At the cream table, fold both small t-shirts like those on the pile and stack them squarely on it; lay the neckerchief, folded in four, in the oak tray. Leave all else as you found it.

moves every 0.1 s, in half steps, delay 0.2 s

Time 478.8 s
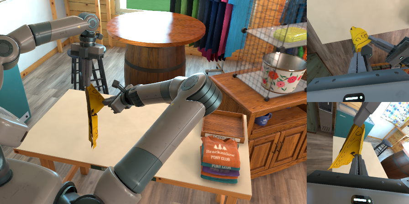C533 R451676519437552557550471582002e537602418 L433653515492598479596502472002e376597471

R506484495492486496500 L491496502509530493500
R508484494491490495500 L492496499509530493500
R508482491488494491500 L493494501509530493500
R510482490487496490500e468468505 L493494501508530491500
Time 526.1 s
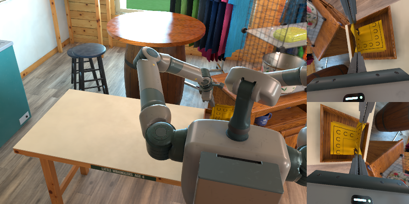C533 R627726583498590544521457588002e682628498 L594726591536587534480543412002e497633538

R493524465 L493524465
R493526468 L493526468
R494528469 L494528469497500500500e502512503
R495532471497500500500 L494532469496500501500
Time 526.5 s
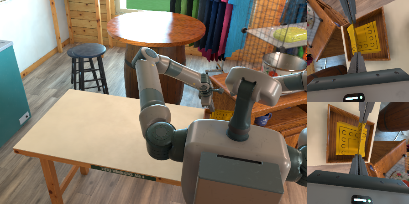C533 R626731577498590544521457588002e685631497 L593731585537587534479543412002e496633538

R496532472 L495532471
R495536474496500501500 L494536472497500502500
R495536474 L494536476e496538508
R495530481 L496532478497500500500e492546509
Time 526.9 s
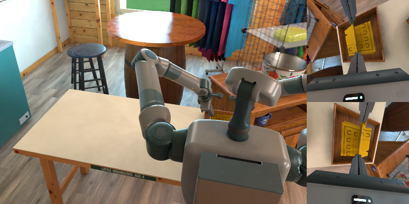C533 R625736572498590543521458588002e686634497 L592736580536587532479541411002e495635538

R496522485498500501500 L498524484e491544507
R497512490 L498512491e494530505
L498504494500500500500
hold
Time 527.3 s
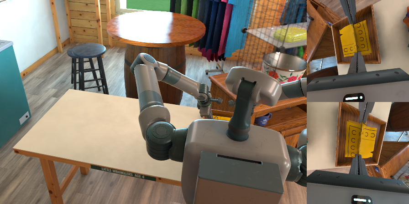C533 R625742569498591542521460589002e686637498 L591742576536588531479539410002e494641540

R500498497 L500498497
hold
hold
R499502496 L499502496
